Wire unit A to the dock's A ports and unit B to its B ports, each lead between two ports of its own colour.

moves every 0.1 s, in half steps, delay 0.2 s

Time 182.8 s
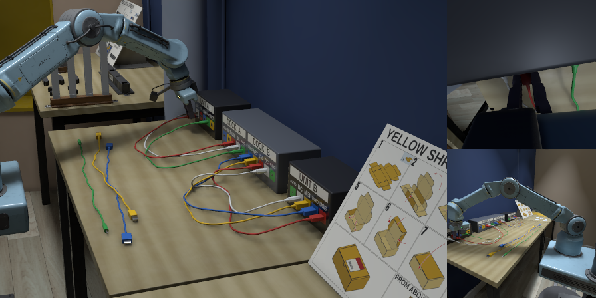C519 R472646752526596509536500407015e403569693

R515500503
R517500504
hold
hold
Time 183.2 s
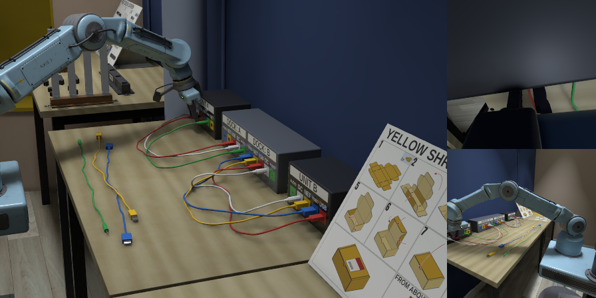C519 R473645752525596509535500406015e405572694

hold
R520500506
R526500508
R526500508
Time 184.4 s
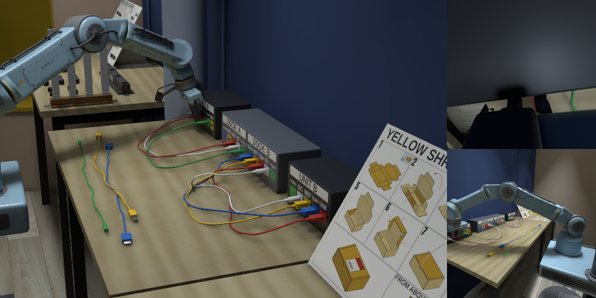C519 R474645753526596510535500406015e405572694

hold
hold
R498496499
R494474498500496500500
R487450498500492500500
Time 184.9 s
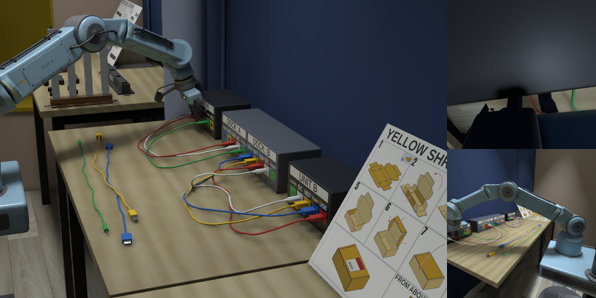C519 R474645753526596510535500406020e405572694

R475442495500480500500
R461454490500468500500
R448472481500462500500
R435490475499462502500
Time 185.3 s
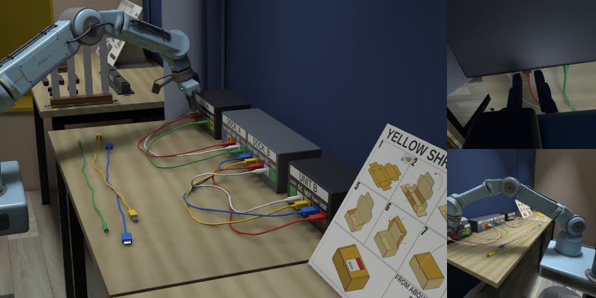C519 R470636752525596512546500411020e401562689

R427502472499462502500
R426502471500460500500
R426502471500460500500
R426502471499462502503
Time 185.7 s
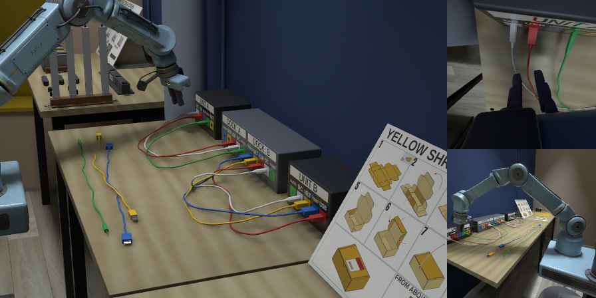C519 R454634745519596520572500431020e396548680

R427502472499462502500
R427502472499460502500
R426502471499460502500
R426502471499462502500
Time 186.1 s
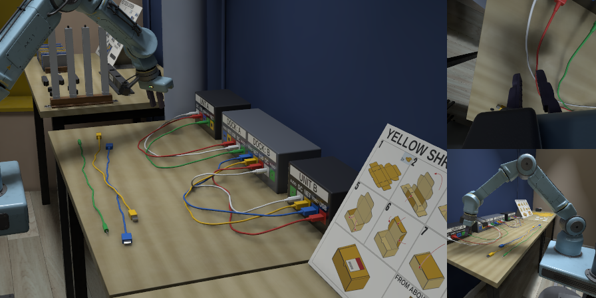C519 R438634739512596524589500455023e393539672

R427502469499462502500
R427504469499462502500
R427504469500460500500
R426506471500460500500
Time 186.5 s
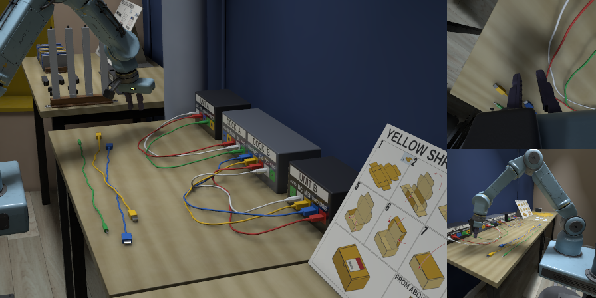C519 R424635733506596526598500479023e390533664

R427506469499460502500
R428508470499462502500
R439508475500468500500
R452506482500476500500
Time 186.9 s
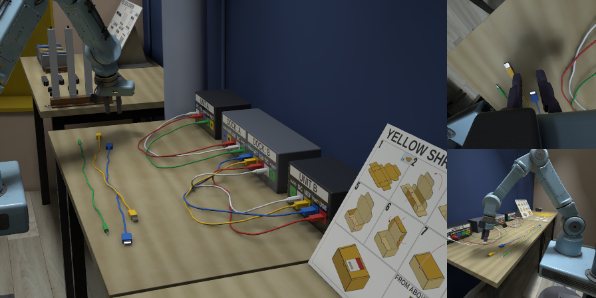C519 R408636726498597526600500509023e388529658

R474504489499486502500
hold
hold
hold
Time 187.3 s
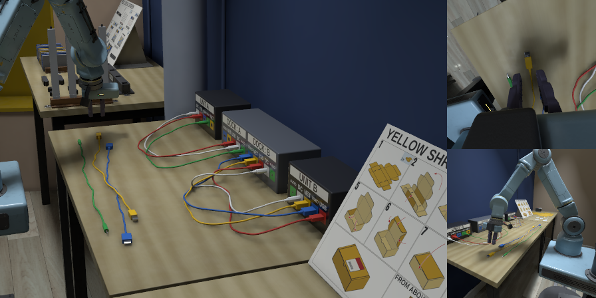C519 R399637723494597525597500524023e387528656

R502518501
R503538502500502500500
R504556505
R504560505500502500500
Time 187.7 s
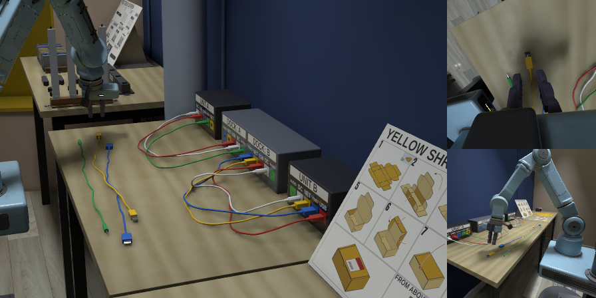C519 R400640723493597525597500523023e389530658

R503554502
R501540498
R498524499
R500512500
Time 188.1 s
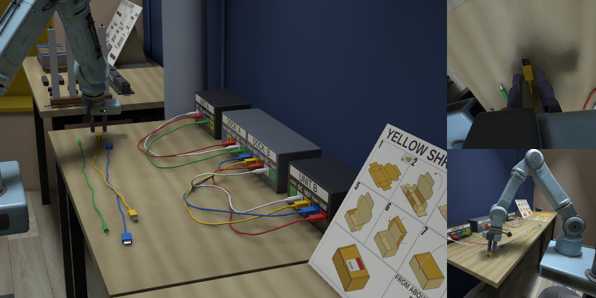C519 R400652723493597525597501522023e394536665

R500506500
R500502500
hold
R500500500501500498477
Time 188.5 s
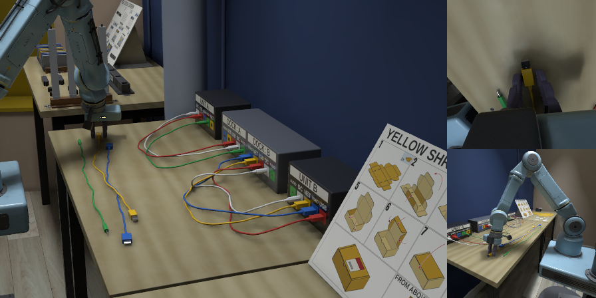C519 R400654723494597525597501522023e395537666

hold
R500500500500500500500
hold
hold
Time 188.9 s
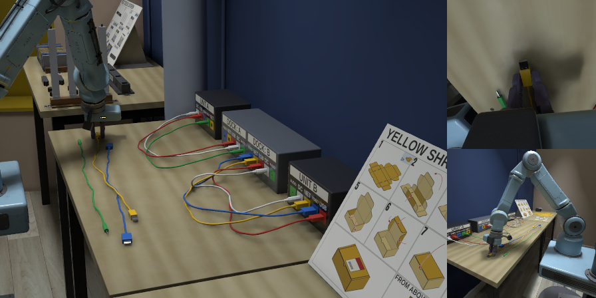C519 R400654723494597525597500522014e394537666

hold
hold
hold
R502474501500502500500
R504450501500508500500
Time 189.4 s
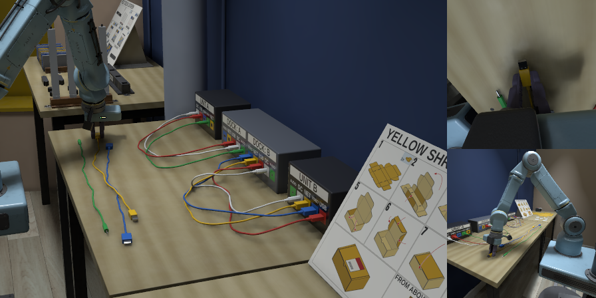C519 R400654723494597525597500522014e394537666

R517436500500520500500
R532436500500530500500
R544444499500536500500
R554458499500538500500
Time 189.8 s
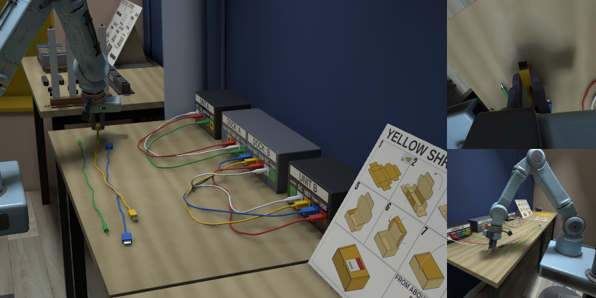C519 R404642724498597526600500509014e388530660

R565474501500536500500
R573486499500536500500
R579494498500538500500
R582498498500538500500
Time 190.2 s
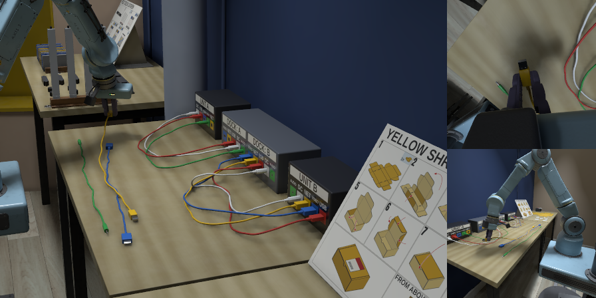C519 R415635724504597526599500485014e387529659

R583500499500536500500
R583500499501536498500
R583502499501538498500
R583500499500538500500
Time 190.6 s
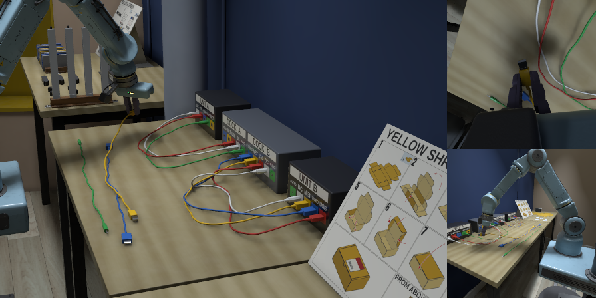C519 R435635723512596524589500455014e391533662

R583500499500536500500
R582500498499536497500
R582500498499536497500
R580504500500536500500
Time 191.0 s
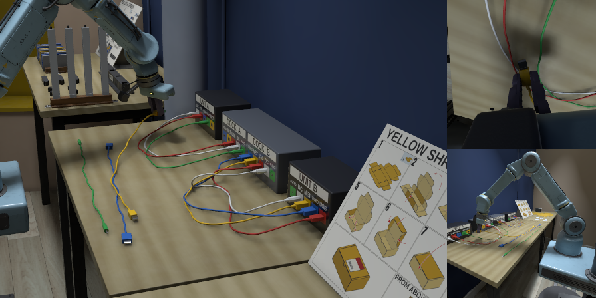C519 R453635723518596519573500432014e396539667

R575512501500536500500
R564520503500534500500
R550534505501532498500
R542544507501530498500
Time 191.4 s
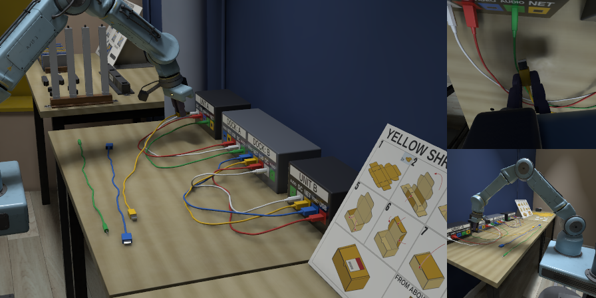C519 R469637723522596514553500415014e402547673

R536540511500524500500
R534528511498516499500
R520514506
hold
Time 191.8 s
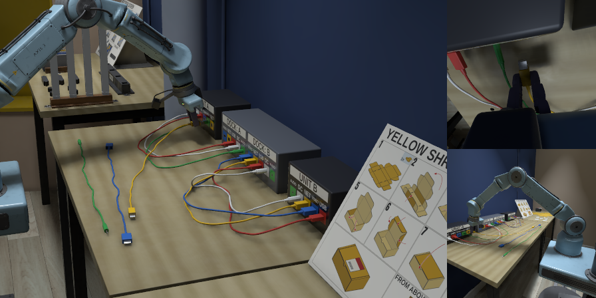C519 R477645725524596510537500407014e406557680

hold
hold
R508500503503500499500
R514500507
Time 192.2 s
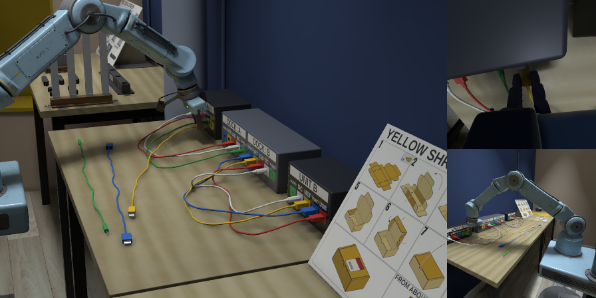C519 R478646726525596509536499407014e407557680

R517502507
R514502507
R514500505
R514500505
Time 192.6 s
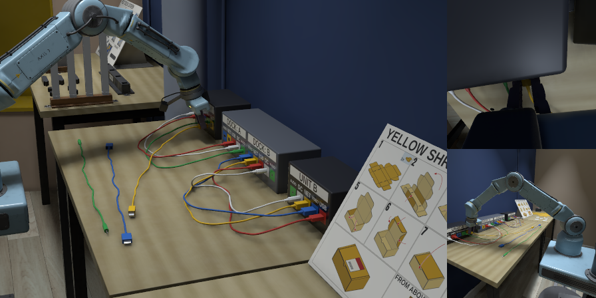C519 R481646727526596510536501407014e409560681

R512500504
hold
hold
R514500505
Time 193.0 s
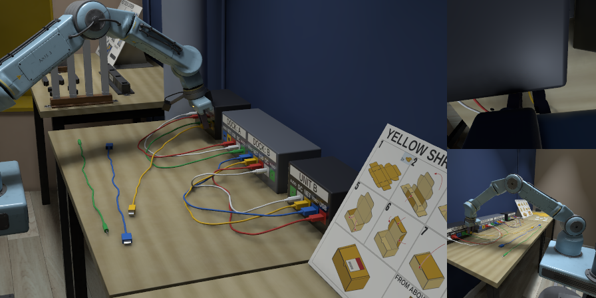C519 R482646727525596510535501407014e410561681

R517500507
R522500508
R523500509
hold
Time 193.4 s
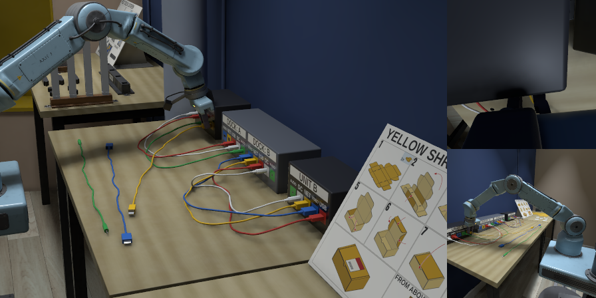C519 R484646728524597509535500406014e411563681

hold
R508500503
R500500500
R498500499
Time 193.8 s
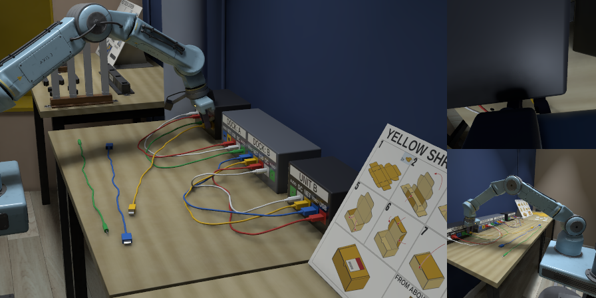C519 R484646728524597510535500406014e410563681

hold
R498500499
hold
R498500499500500500510
R498500499500500500505
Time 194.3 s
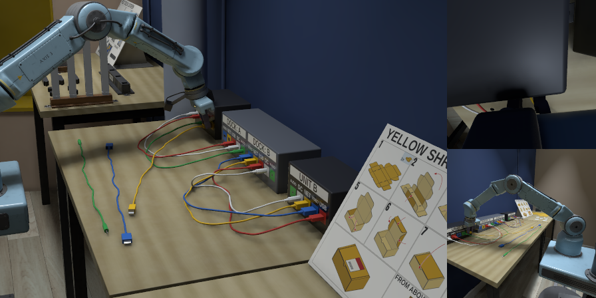C519 R484646728526596510536501407014e410562681

hold
hold
R498496499
R494474498498502499500
R487450494498506499500
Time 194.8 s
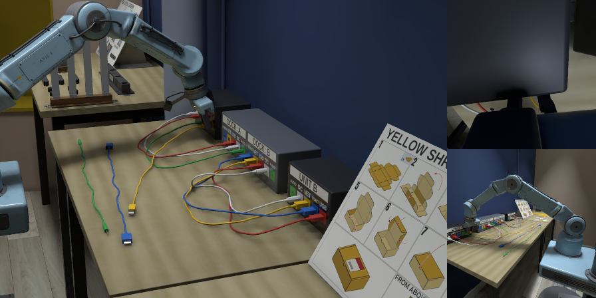C519 R483646728525596510536501407019e410561681

R481442475500518500500
R476452450502532501500
R476470425500538500500
R476490408500540500500
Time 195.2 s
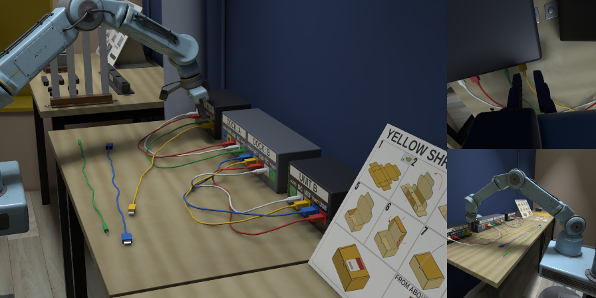C519 R479634720527596506519501402019e404553679

R478502398499540502500
R476502394499540502500
R475502395499538502500
R477502396500538500503
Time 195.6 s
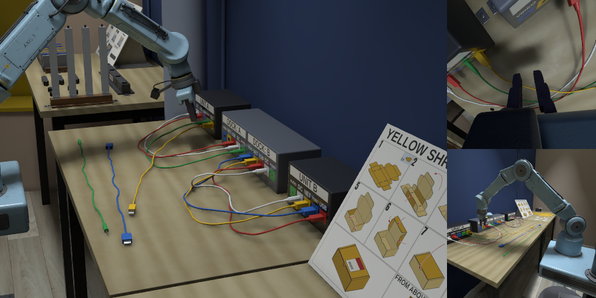C519 R475634701527596499493500400019e397543673

R477500396500540500503
R475500398499540502500
R475502395499538502500e484480484
R477502396500538500500
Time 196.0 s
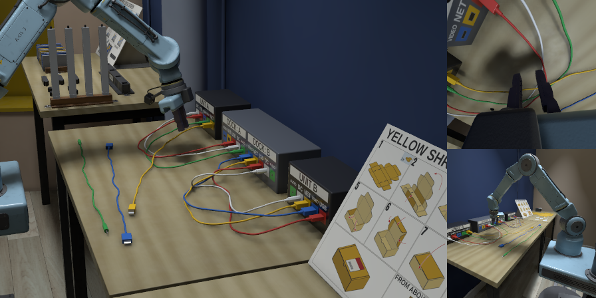C519 R469634679525596491464500407022e393537668

R475500398500540500500
R477500396499540502500
R475502398499538502500
R475502398500538500500
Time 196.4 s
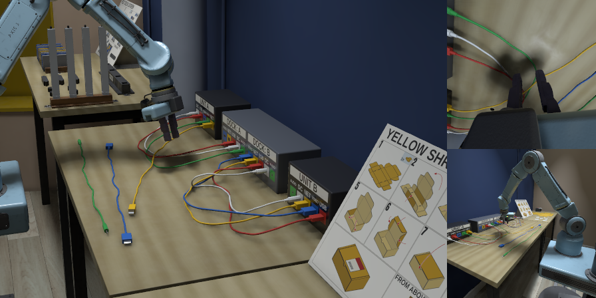C519 R464634656521596484439500421022e391533663

R475502395500540500500
R475502395499540502500
R474502397499538502500
R474502400500538500500
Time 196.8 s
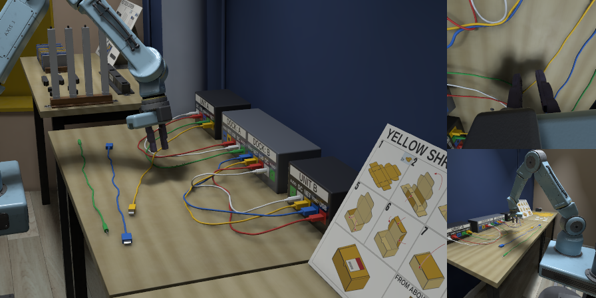C519 R458635631515596478416500445022e392531658

R474504400500540500500
R474506397500540500500
R475506398502538501500
R476506401502538501500
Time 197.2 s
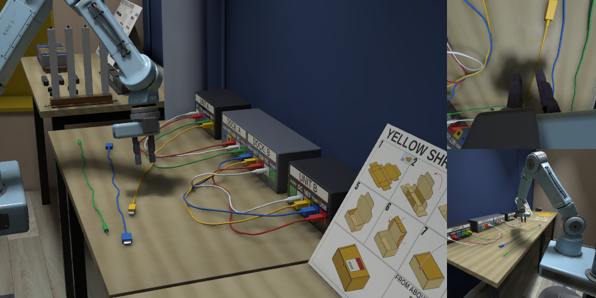C519 R453636609508597475404500472022e396531651

R480506416500532500500
R484506435500524500500
R491502464500514500500
hold
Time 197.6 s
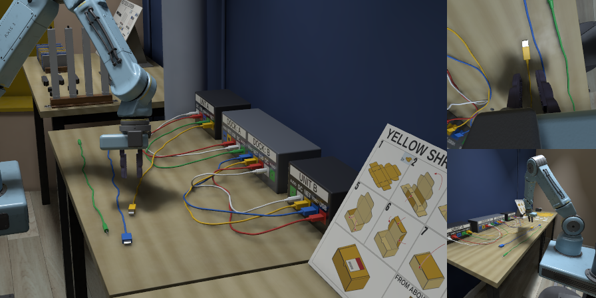C519 R449637594502597475400500491022e401533644

hold
hold
R504518498
R506538495
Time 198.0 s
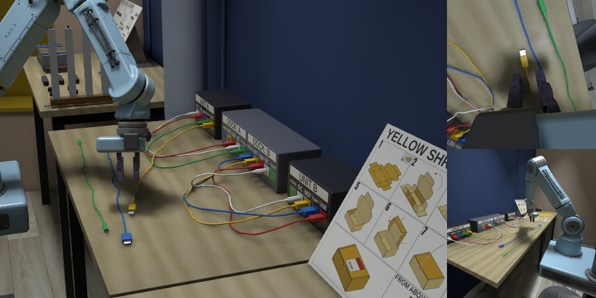C519 R449637592502597475400500494022e402533643

R507556493499500502500
R505560493
R503554495
R501540498
